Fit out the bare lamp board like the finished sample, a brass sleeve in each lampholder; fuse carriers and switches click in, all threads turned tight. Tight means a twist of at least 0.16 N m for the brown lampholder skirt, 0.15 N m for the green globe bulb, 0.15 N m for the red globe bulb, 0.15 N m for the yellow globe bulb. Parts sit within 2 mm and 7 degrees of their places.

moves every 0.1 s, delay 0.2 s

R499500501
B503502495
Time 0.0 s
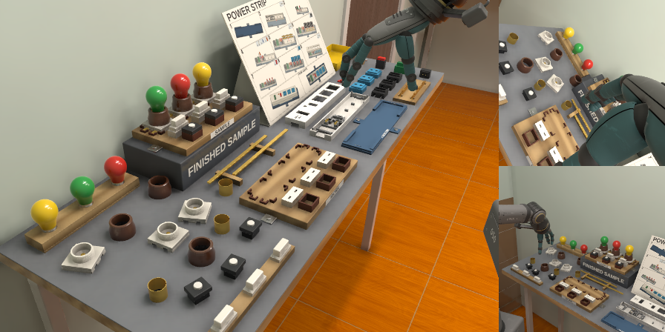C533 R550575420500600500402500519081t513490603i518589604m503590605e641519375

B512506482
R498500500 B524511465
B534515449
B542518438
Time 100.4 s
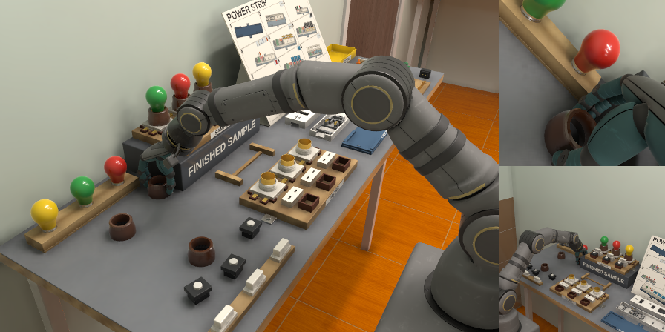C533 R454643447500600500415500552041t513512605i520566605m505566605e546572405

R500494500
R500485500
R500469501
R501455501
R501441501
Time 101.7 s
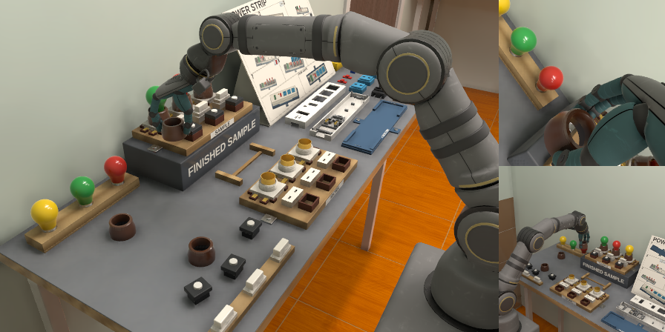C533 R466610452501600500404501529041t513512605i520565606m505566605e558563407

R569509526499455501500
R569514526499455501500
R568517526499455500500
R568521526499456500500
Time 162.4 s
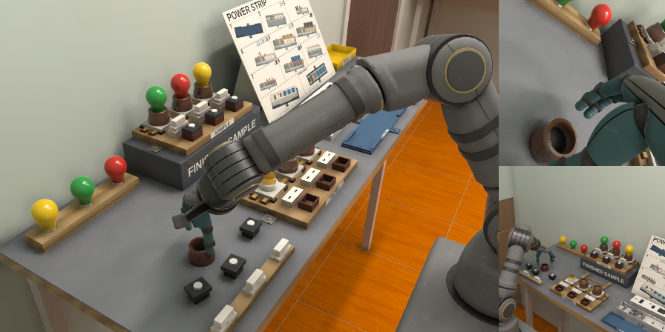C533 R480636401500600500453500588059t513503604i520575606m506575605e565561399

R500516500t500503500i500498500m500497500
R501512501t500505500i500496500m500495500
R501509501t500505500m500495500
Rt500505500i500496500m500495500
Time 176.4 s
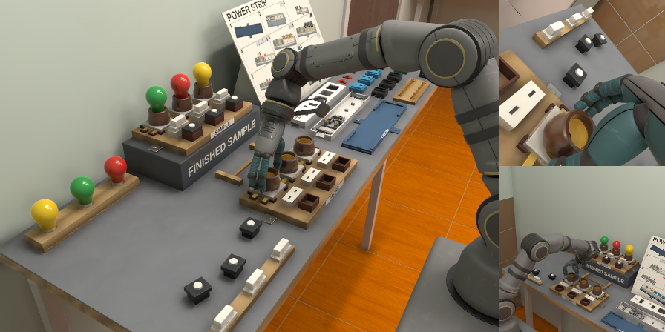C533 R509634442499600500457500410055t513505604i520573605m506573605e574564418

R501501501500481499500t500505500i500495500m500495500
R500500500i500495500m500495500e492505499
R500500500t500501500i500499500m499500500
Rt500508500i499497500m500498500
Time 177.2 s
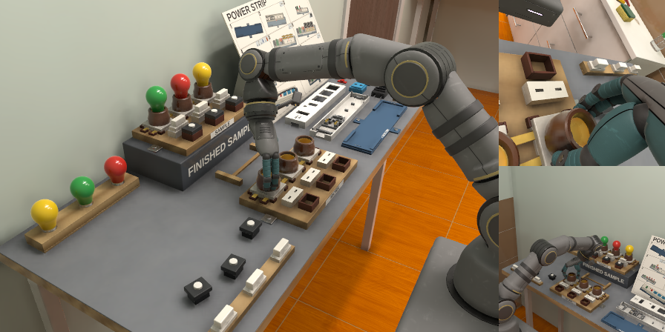C533 R510634442500600500506500400042t513512605i520566605m505567605e566572422

hold
R500500500500504500500
R500500500500521500500
R500501500500539500500
R500501500500553501500
R500501500500559501500
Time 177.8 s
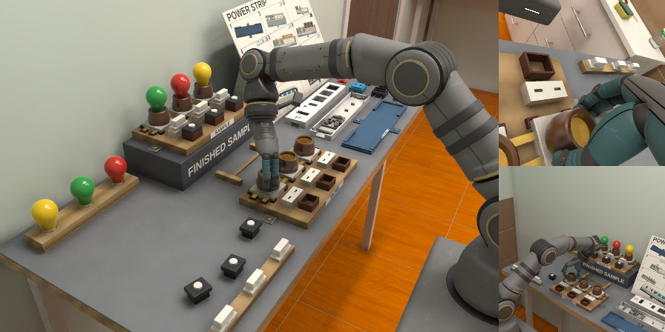C533 R510635442500600500501500400041t513513604i520566605m505566605e567571422

R500501500500561500500
R500501500499562500500
R500501501499562500500
R500501501500562500500
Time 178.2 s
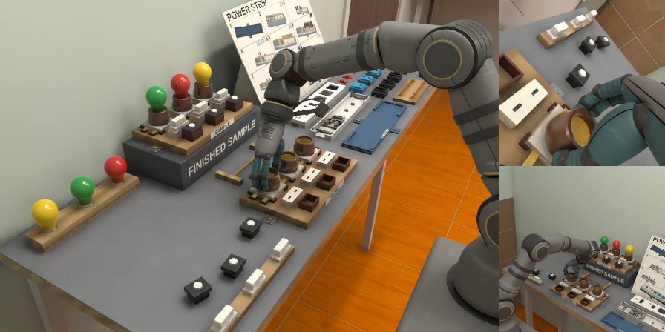C533 R510635442500600500443500418041t513512604i520566605m505566605e576561416

R500501501500560500500
R500501501500558500500
R500501501500552501500
R500501501500546500500
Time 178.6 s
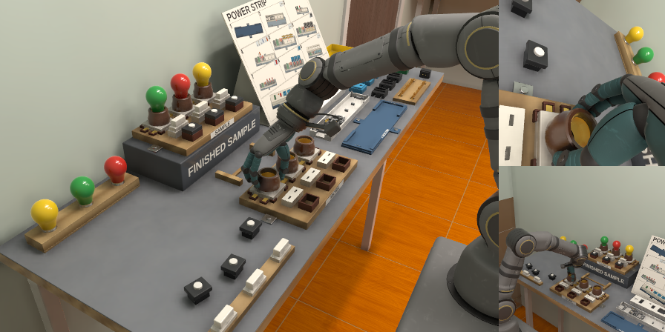C533 R509635442500600500404500472041t513512604i520566605m505566605e585553405

R501502501501541500500
R500502501501538500500
R500502500501536500500
R500501500500535500500
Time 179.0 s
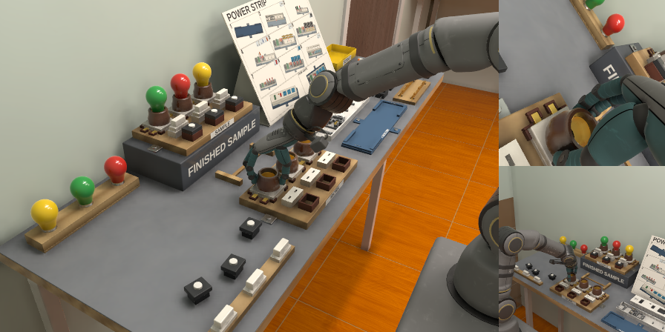C533 R510635442500600499404501526041t513513604i520566605m505566605e590550397

R500501500500535500500
R500502501500536500500
R500501501501540499500
R500501502501544499500
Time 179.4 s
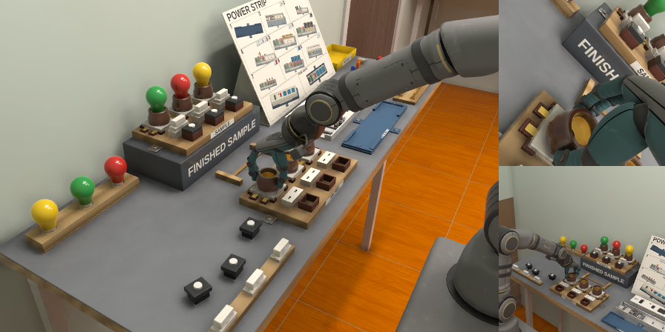C533 R510635442500600499421500562041t512513604i520566605m505567605e591550393

R500501502501551499500e473507493
R500501502501556499500
R500501502502560499500
R500501502501562498500
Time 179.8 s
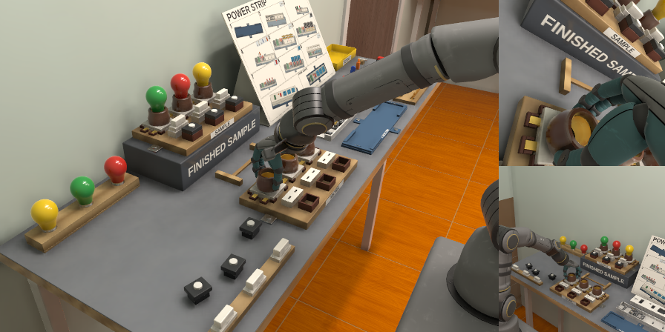C533 R510635442499600498457501590041t512513604i520566605m505567605e586550392

R500501501501562498500
R500501501500562498500
R500501501500562498500
R501501500500560499500
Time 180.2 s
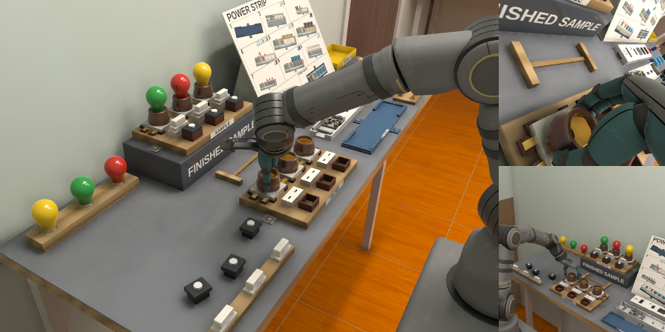C533 R510635442499600499514501599041t513513604i520566605m505566605e573555390

R501501500500554499500
R501501500500545499500t501512498i499494499m500494499
R500501500500532498500t500504500i500498500m500498500
R500501500499520499500t500499500i500501500m500501500
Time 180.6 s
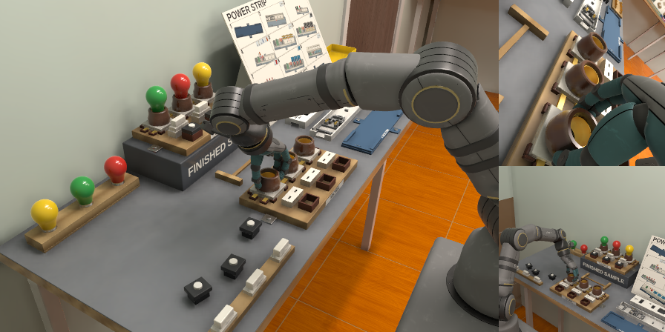C533 R510635443499600500573501569041t513513604i520566605m505566605e559565392

R500501500499510499500t500499500i500502500m500502500
Rt500499500i500502500m500502500
Rt500498500i500502500m500502500
Rt500494500i500505500m500505500
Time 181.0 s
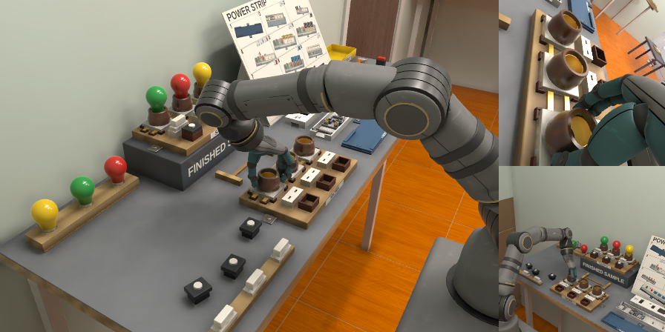C533 R510635443499600500592501538045t512511604i521568605m505568605e554570395

Rt500495500m500504500
hold
Rt500499500
R500499501500495500500
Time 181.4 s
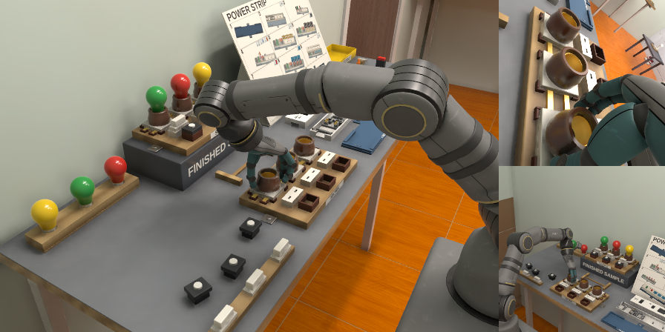C533 R510636442500600500593500537054t512506604i521572605m505572605e554570395

R500499501500487500500
R500499501500469500500
R500499501500451500500
R501498501500437500500
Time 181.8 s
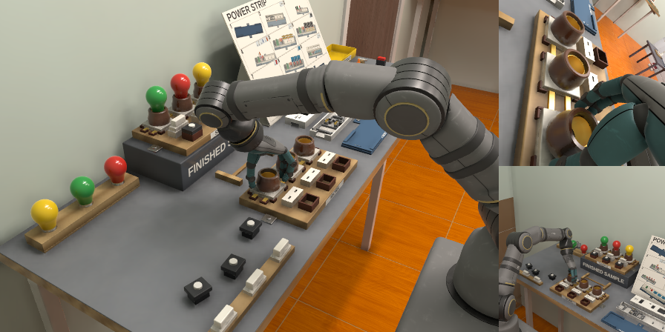C533 R510635443500600500590500544055t512505604i521573605m505573605e554570394

R500498500500430500500
R500498499500427500500
R500499499500426500500
R500499498500426501500
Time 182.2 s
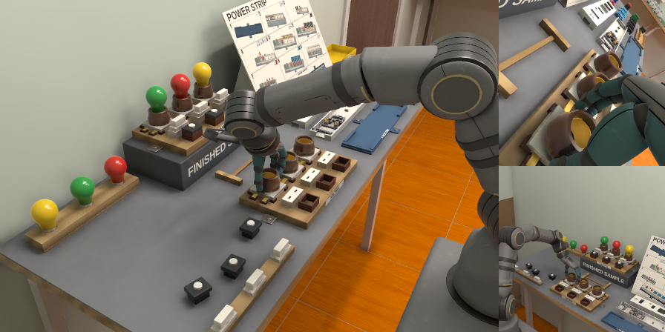C533 R510635443500600499543501590055t512505604i521573605m505573605e565560390

R500499498500426501500
R500499499500434501500
R500499500501446501500
R500499501501456501500
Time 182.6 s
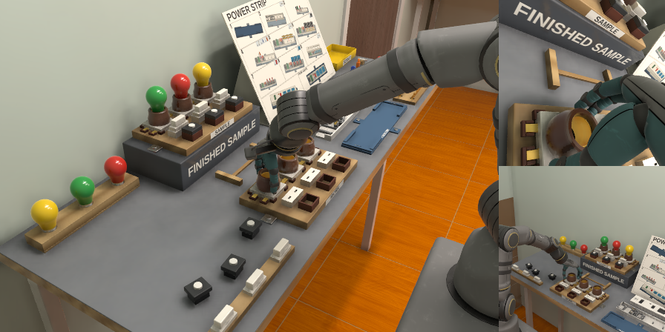C533 R509635442501600499463501593055t512505604i521573605m505573605e583552391

R500499502500461501500
R501499503500463501500
R500499503500464501500
R500499502500463501500
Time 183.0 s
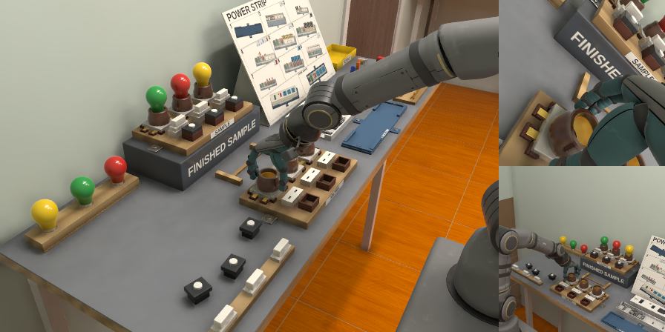C533 R510635442501600499422501563055t512505604i521573605m505573605e590550392

R499499501500462501500
R499499500500454501500
R498498500500443501500
R498498501500434502500
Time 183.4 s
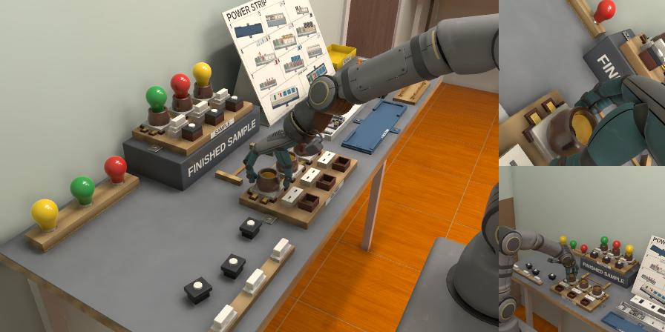C533 R510635442501600500404501528055t512505604i521573605m505573605e590550395

R499499501499428502500e473520542
R500499501499426502500
R501500501499425501500
R501501501500426500500
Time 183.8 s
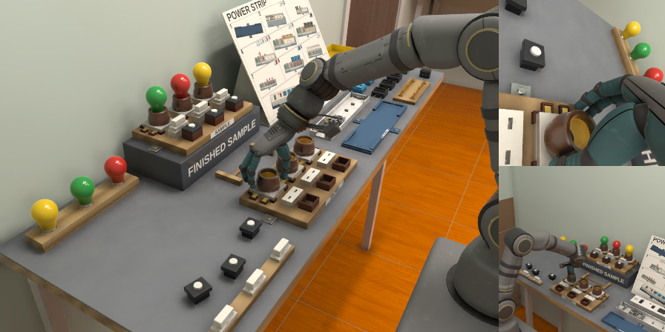C533 R509635442500600500409501459055t512505604i521573605m505573605e583554404

R502501501500426499500t500501500i499499500m500499500
R502501501500436499500t500505500i499495500m500495500
R502501501500449499500i500495500
R501501501500467499500t500505500i500495500m500495500
